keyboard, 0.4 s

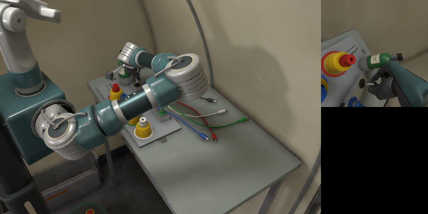R -99 710 973, 36 90 23, -53 0 85, 1, tips 16 36 125, 17 59 127, 6 45 63, -10 43 57, -20 38 54. Base. Camera 794, 0 67 74, 100 0 0

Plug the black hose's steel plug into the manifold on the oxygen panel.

> a1 f6 s1 x1
